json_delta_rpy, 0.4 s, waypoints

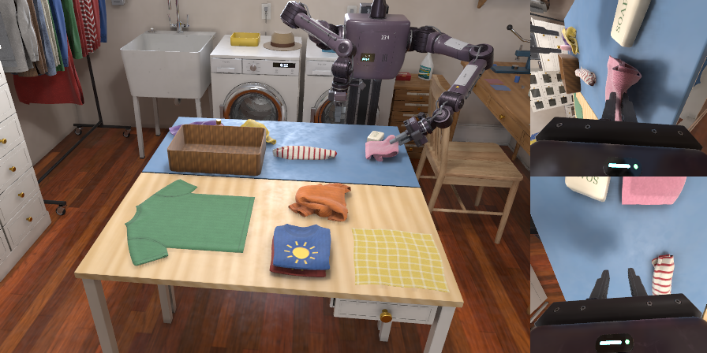R 479 -174 126, 0 0 -100, 100 0 0, 33. L 565 57 58, 0 -82 -58, 0 58 -82, 9. Base. Camera 2231 -319 870, -85 -8 -51, -9 100 0

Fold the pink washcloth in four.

{"right": {"position": {"x": -0.3, "y": -0.3, "z": -0.3}, "rotation": {"roll": 0.0, "pitch": 0.0, "yaw": -0.2}}, "left": {"position": {"x": 0.2, "y": 26.5, "z": -17.2}, "rotation": {"roll": -0.4, "pitch": -0.1, "yaw": 0.0}, "grip": 0.07}, "base": {"forward": 0.1, "left": -1.0, "turn_left": 0.0}}
